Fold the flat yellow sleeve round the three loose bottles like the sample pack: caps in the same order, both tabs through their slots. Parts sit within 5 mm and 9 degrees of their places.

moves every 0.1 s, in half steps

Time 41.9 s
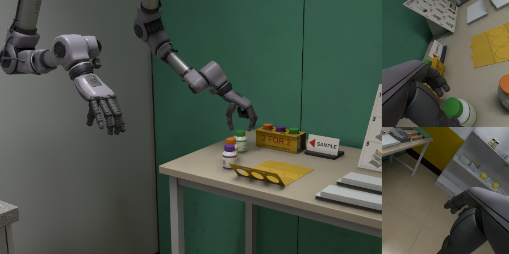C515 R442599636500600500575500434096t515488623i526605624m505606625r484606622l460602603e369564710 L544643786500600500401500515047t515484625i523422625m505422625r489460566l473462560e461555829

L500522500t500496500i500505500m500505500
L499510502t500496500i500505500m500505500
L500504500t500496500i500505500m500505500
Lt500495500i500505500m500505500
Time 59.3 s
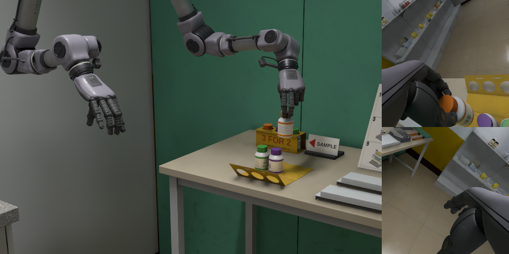C515 R443598636500600499575499434096t515488623i526605624m505606625r484606622l460602603e369564710 L577614721499600500498500600027t515476624i522434625m505433625r488457556l472460551e510562786

L523582480
L502606497
L500606500
L499590502
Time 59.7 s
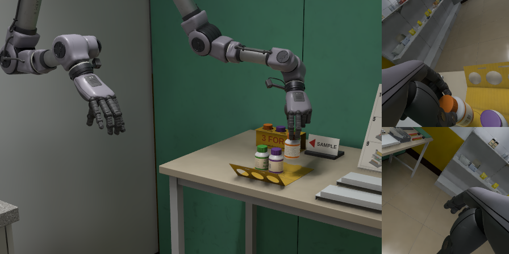C515 R442599636500600500575500434096t515488623i526605624m505606625r484606622l460602603e369564710 L580633718499600500498500600027t515476624i522434625m505433625r488457556l472460551e514561775

L499568504
L500538503
L499512502
hold
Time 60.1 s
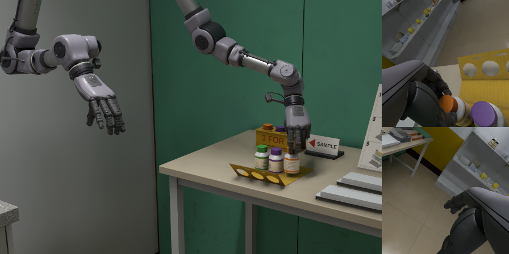C515 R442598636500600500575500434096t515488623i526605624m505606625r484606622l460602603e369564710 L580643718500600500498500600027t515476624i522434625m505433625r488457556l472460551e516559771

hold
L500508500
L500516500
L500516500
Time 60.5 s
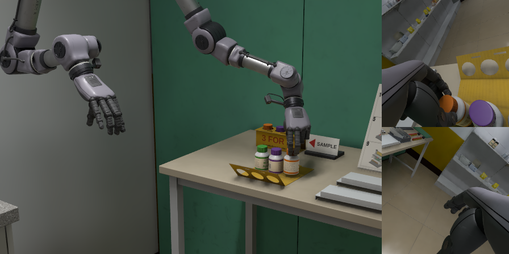C515 R442599636500600500575500434096t515488623i526605624m505606625r484606622l460602603e369564710 L580644719500600500498500600027t515476624i522434625m505433625r488457556l472460551e517558770

L500512500
L501506498
hold
hold
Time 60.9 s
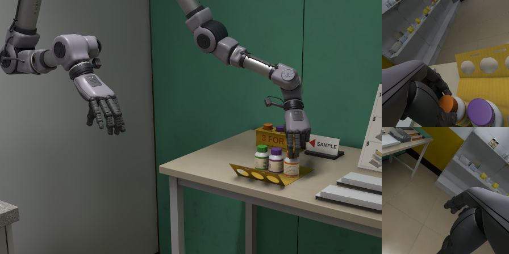C515 R442598636500600500575500434096t515488623i526605624m505606625r484606622l460602603e369564710 L580646718500600500498500600027t515476624i522434625m505433625r488457556l472460551e518558769

hold
Lt501494499i500503499m500503499
Lt500501500i500501500m500501500
Li500499500m500499500
hold
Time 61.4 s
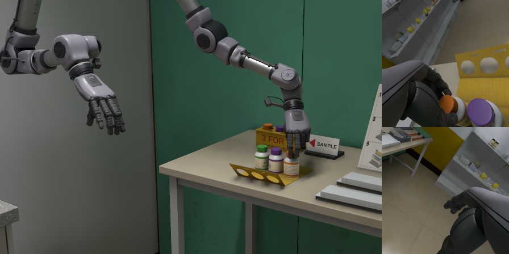C515 R442599636500600500575500434096t515488623i526605624m505606625r484606622l460602603e369564710 L580646718500600500498500600029t515478624i522434625m505433625r488457556l472460551e518558769

Lt500500499i500499500m500498500
Lt500501500i500499500
Lt500505500i501494500m500494500
Lt500508500i501490500m500491500r500502504l500501504
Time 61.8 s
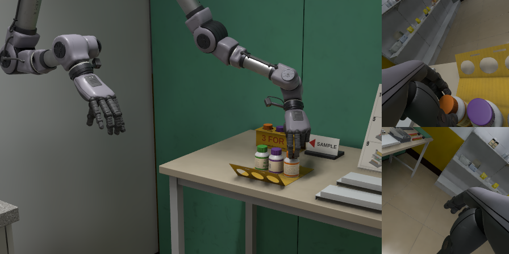C515 R442599636500600500575500434096t515488623i526605624m505606625r484606622l460602603e369564710 L580646719500600500498500600033t515479624i522431625m505430625r488457556l472460551e518558769

Lt500510500i501488500m500489500r500503506l501503505
Li501491500m500491500r500502507l501502506
Lt500503500m500495500r500501506l500501505
Lr500501504l500500504
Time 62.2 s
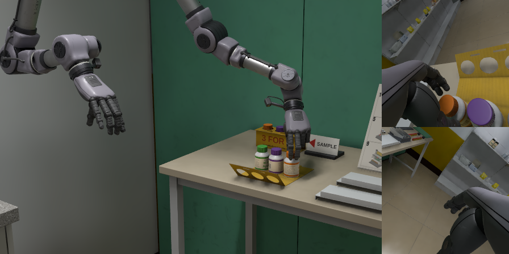C515 R442599636500600500575500434096t515488623i526605624m505606625r484606622l460602603e369564710 L580646719500600500498500600054t515488624i524419625m505419625r489459563l473462557e518558769

Lr500501503
hold
R510498507500492497500 L500490500r500500501
R526496519498480493500 L500472500
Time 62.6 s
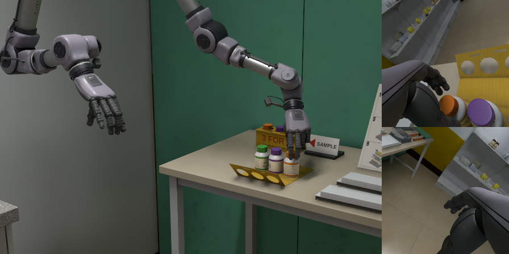C515 R443598637501600500576499435096t515488623i526605624m505606625r484606622l460602603e369564710 L580645718500600500498500600054t515488624i524419625m505418625r489460566l473462559e517558769

R545504534497466488500 L497456500500494500500
R561520545495452484500 L493442500500482500500
R567530550494444481500 L470446493500470503500
R570534553494442481500 L442458481499460504500
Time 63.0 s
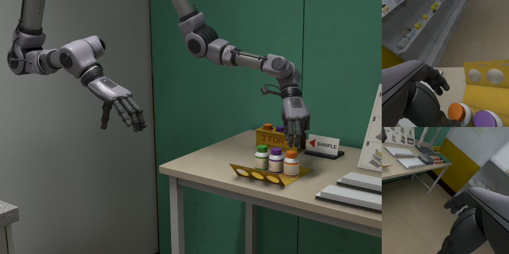C515 R456602646512599498592488463096t515488623i526605624m505606625r484606622l460602603e375565715 L578634718499600500486500599055t515488624i524419625m505418625r489460566l473462559e508563777

R570536553496440479500 L416472472499454504500
R570536553496442479500 L406484469500452503500
R572534551496442479500 L406490469499454502500
R572534551496442479500 L409490472498458503500
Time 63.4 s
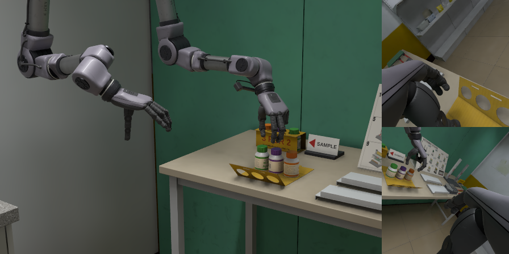C515 R471609657526597502596474505096t515488623i526605624m505606625r484606622l460602603e383568713 L559630712497600499453500588055t515488624i524419625m505418625r489460566l473462559e483570778

R574536551496440479500 L418490476499462504500
R573536549496442479500 L434494478500468503500
R574536551496442479500 L456496485500480500500
R570534550494444481500 L481498496500492500500
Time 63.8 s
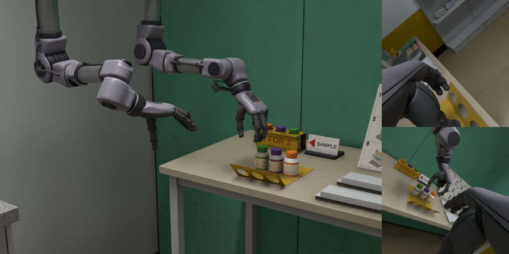C515 R487617668537592512580462546096t515488623i526605624m505606625r484606622l460602603e398570707 L544628708496600497434499575055t515488624i524419625m505418625r489460566l473462559e464570771

R565530543495450484500 L497500500
R552524534497458488500
R533518522499472492500
R516508512501488496500
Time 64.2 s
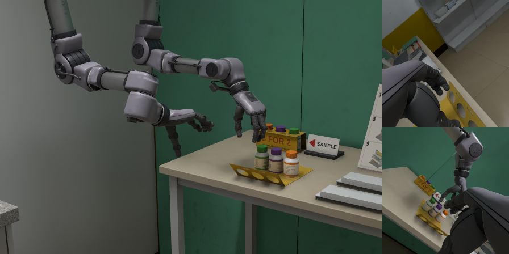C515 R499622676541588522558456569096t515488623i526605624m505606625r484606622l460602603e413569702 L544628708496600497433499574055t515488624i524419625m505418625r489460566l473462559e463569771

hold
R498500499500500500500
hold
R500500500t505503501i500502499
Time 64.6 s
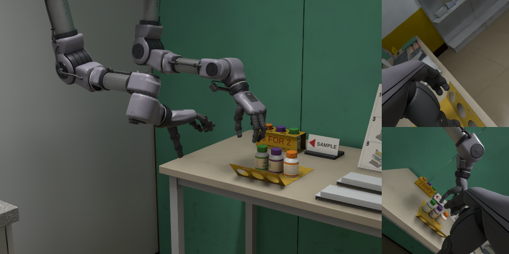C515 R499622677542588522557456569096t515488623i526606624m505606625r484606622l460602603e413569701 L544628708496600497433499575055t515488624i524419625m505418625r489460566l473462559e463569771

Rt534524502i501513494m500508499r500503499
Rt557554489i502523488m500522495r499512496l499504497
Rt553580469i504534476m500535486r498525488l498508495
Rt516589453i503525480m500532484r497528484l497515488
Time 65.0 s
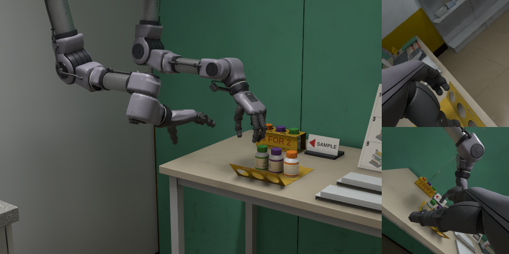C515 R499622677542588522557456569067t578551606i529631610m505635617r482624615l459606601e413569701 L544628708496600497433499575055t515488624i524419625m505418625r489460566l473462559e463569771

Rt486567461i502516485m500521486r498520486l496517485
Ri501506493m500510491r499510492l497511489
Rt490510495i500501499m500503497
Rt494498505i500498502m500477514r501492506l500500499
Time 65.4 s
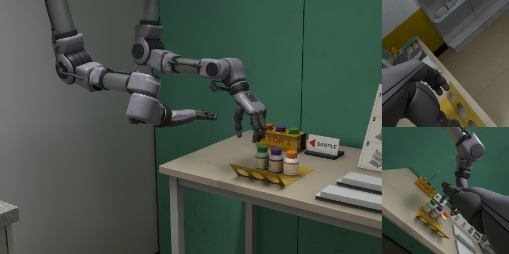C515 R499622677542588522557456569027t561601576i530637604m505649606r481639604l457618591e413569701 L544628708496600497433499575055t515488624i524419625m505418625r489460566l473462559e463569771

Rt492489513i499488510m500420514r505450519l505479512
Rt483484516i498483513m500395475r508407495l513437507
Rt477484513i498483511m500419446r507412455l516421474
Rt481487507i499488506m500467449r503448441l511444452
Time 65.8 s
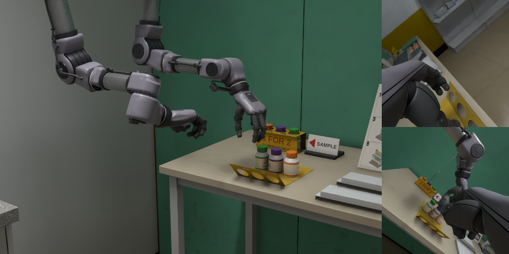C515 R499622677542588522557456569000t540584593i527616620m505540581r489540587l472543586e413569701 L544628708496600497433499575055t515488624i524419625m505418625r489460566l473462559e463569771

Rt490493503l504479459
Rt497495502i500498500m500500493
Rt498498501i500500499m500501494r500501494l500500495
Ri500500499r500501496l500501496 Lt500501500i500498500m500501500
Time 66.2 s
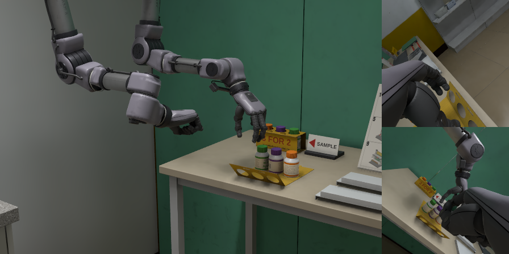C515 R499622677542588522557456569000t533578595i526608623m505540566r489537561l473535557e413569701 L544628708496600497433499575055t515488624i524419625m505418625r489460566l473462559e463569771

Rt499500499i500503498 Lt500506501i501493501m500511495
Ri500504498 Lt500514501i501485501m500530479
Rt500500499i500504498 Lt500520499i501483500m500535460
Lt500518498i501484498m500525457
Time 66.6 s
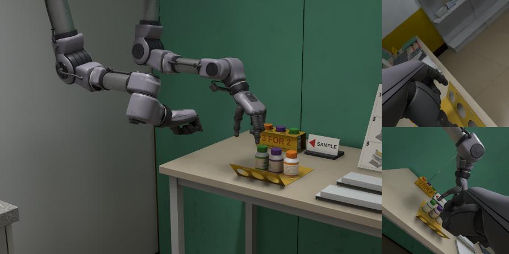C515 R499622677542588522557456569000t533578594i526607624m505540564r489537559l473536554e413569701 L544628708496600497433499575062t515504625i525402626m505452595r489460566l473462559e463569771

Lm500510474
Lm500503490
Lm500500495
hold
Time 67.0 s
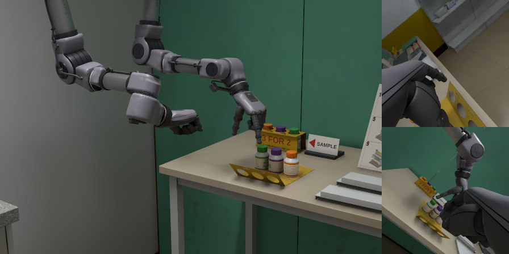C515 R499622677542588522557456569000t533578594i526606624m505540564r489537559l473536554e413569701 L544628708496600497433499575071t515512623i526395625m505457576r489460566l473462559e463569771

B503501504
B511505515
B522511531
B532516547
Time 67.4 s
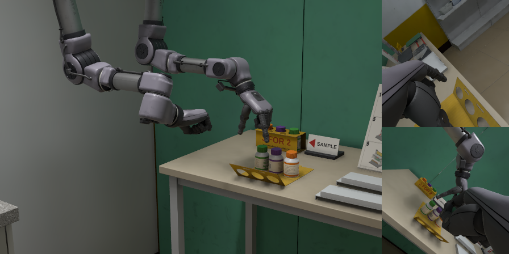C515 R510622680540588525553456573000t533578594i526606624m505540564r489537559l473536554e420569699 L552628713496600497429499570071t515512623i526395625m505456574r489460566l473462559e467569771

B541521559
B545523566
B547525569
B547524568
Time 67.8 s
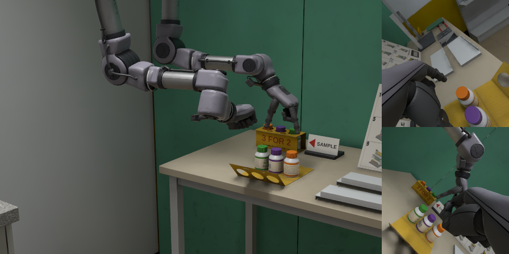C515 R543622692534588532537456582000t533578594i526606624m505540564r489537559l473536554e449569694 L578628733496600496416499555071t515512623i526395625m505456574r489460566l473462559e482569773

B543522563
B535518551
B526513539
B515507522
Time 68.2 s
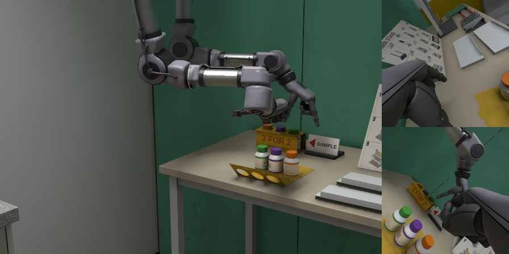C515 R565622706529588537525456586000t533578594i526606624m505540564r489537559l473536554e475569694 L594628751497600496410499543071t515512623i526395625m505456574r489460566l473462559e494569777

hold
hold
hold
hold
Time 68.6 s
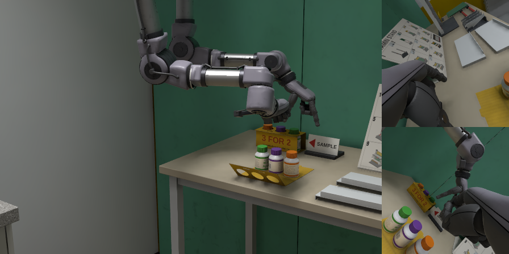C515 R565622706529588537525456586000t533578594i526606624m505540564r489537559l473536554e476569694 L593628751497600496409499542071t515512623i526395625m505456574r489460566l473462559e495569778

hold
hold
R503524512 L498526493t500499500i499504501
R509552524 L495554484t500496501i499508501
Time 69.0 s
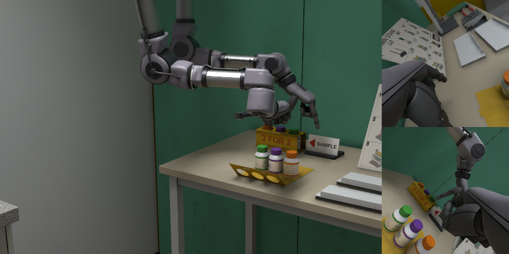C515 R566626707529588537525456586000t533578594i526606624m505540564r489537559l473536554e477569694 L593632751497600496409499542069t515511623i526397625m505456574r489460566l473462559e495569777

R510572530 L492578481t500493501i499511501
R510576527 L494588481t500490501i499511500
R506572522 L493592482t500489501i499510496
R505556514 L495586484t500489497i499510491
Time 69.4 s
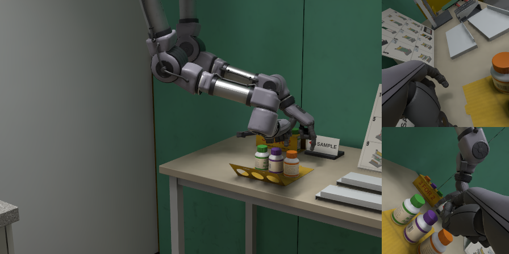C515 R568641713529588537525455586000t533578594i526606624m505540564r489537559l473536554e484568693 L592651746497600496409499542050t515500625i524413624m505456574r489460566l473462559e500569775

R502530504 L494574488t500489492i499510487
R500510500 L496556492t500489488i499509488
L498530496t501490486i500504493
Lt500496493i500502497
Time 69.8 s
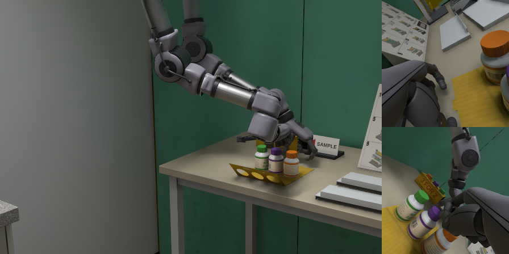C515 R568644713529588537525456586000t533578594i526606624m505540564r489537559l473536554e487568692 L591661745497600496409499542031t516485611i524423610m505456574r489460566l473462559e506569774

Lt500497495
R500500500500498500500 Lt500498501i500504498m500500499r500500499
Lt500500499i500501500m500501500r500499500
Lt500499499m500501500r500500501
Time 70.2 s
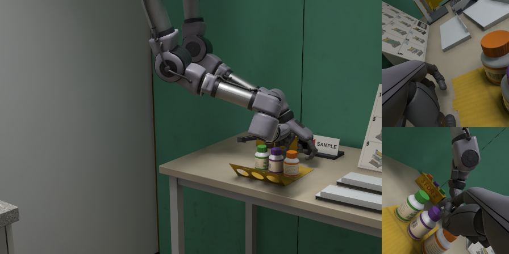C515 R568644713529588537524456586000t533578594i526606624m505540564r489537559l473536554e487567692 L591661745497600496409499542028t516484610i523425609m505457574r489460566l473462559e506569774

L500502500t500500499i500501501m500500501r500500501
R500506503 L502516501t500496499i500505500m500499500
R503514502 L504530501t500495500
R503516502 L503530502t500494500i500505500
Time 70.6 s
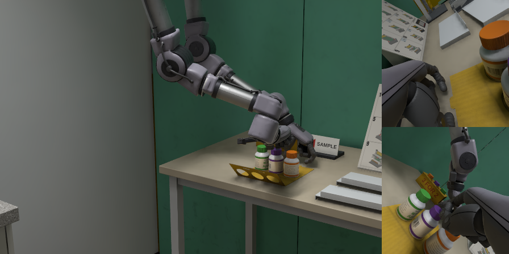C515 R568646713529588537524456586000t533578594i526606624m505540564r489537559l473536554e488567691 L592665745497600496409499542023t516480608i523429610m505456574r489460566l473462559e508569774

R503514500 L502520501t500495500i500505500
R500512500 L498514499i500505500
R500508500 L500508497t500498500i500505500
R500508500 L497504498t500498500i500505500
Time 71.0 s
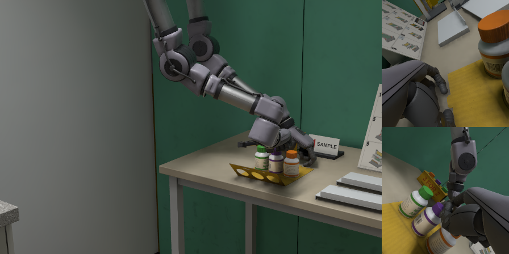C515 R568648713529588537524456586000t533578594i526606624m505540564r489537559l473536554e491567690 L592667745497600496409499542015t516476608i523435609m505456574r489460566l473462559e512568773

R500508500 L494504498t500498500i500505500
R498508499 Lt500497500i500505500
R498508499 Lt500497500i500504500
R498510499 Lt500496500i500504500
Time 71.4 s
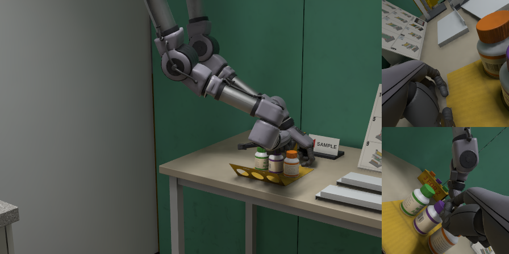C515 R568650713529588537524455586000t533578594i526608623m505540564r489537559l473536554e492566689 L592667745497600496409499542009t516473608i522440609m505456574r489460566l473462559e511568773

R498510499i500503498 Lt500496500i500500501
R497508500i500503498 Lt500496500
Ri500502497 Lt500498500
R497506500 Lt501497499i500504498m500500499r500500499l500500499
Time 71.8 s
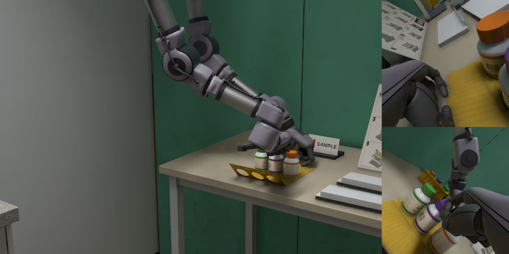C515 R568651713529588538524455586000t533578594i527612621m505540564r489537559l473536554e493566688 L592667745497600496409499542006t515470608i522440609m505456574r489460566l473462559e511568773

Ri500500497 L497502500m500500498r500500497l500500498
R500502500i500499498 L497498500499500502500t500497499i499505498m500500497
Ri500499498 L497492500498500503500m500500497r500500497l500500498
L497486500496500505500t500496499r500499498
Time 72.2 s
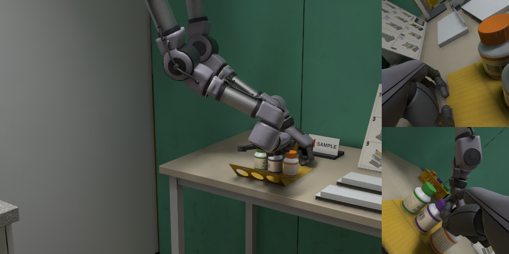C515 R568651713529588537524455586000t533578594i527612618m505540564r489537559l473536554e493566688 L591666745496600495409498542005t515469608i522442609m505456571r489460563l473462557e511568774

Ri500499500 L498480499494500505500i500505498m500500497r500499498l500499498
Ri500498501 L498478496492500507500m500500497r500499498
Ri500498502 L496478495490500507500r500500498l500499498
L495474494490500507500r500500498
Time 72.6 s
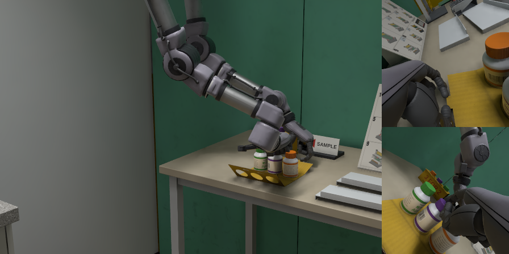C515 R568651713529588537524455586000t533578594i527612618m505540564r489537559l473536554e493566689 L591661743491599488409497542005t515469608i522442610m505456568r488459561l473461555e508569775

Ri500498502 L493472492490500507500t501496499i500506498
Ri500497502 L491474488488500509500
Ri500497502 L490476487487500510500r500500501
Ri500497502 L489478484487500510500t501497500i500504498m500500501l500500501
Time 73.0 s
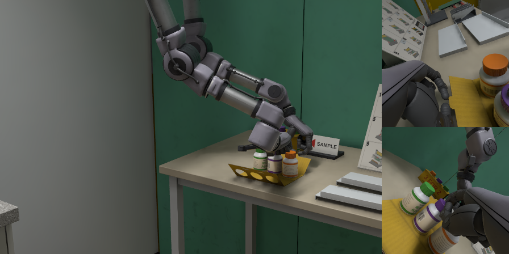C515 R568651713529588538524455586000t533578594i527611620m505540564r489537559l473536554e493566688 L589656741485597480410494542000t516466607i522446609m505456568r488459560l473461554e506569777

Ri500497502 L486480485488500509500t501497499i500504498
Ri500496502 L490488490r500500501
Ri500496502 Lt500498500i500503499m500500501
Ri500496502 Lt500497500i500503499
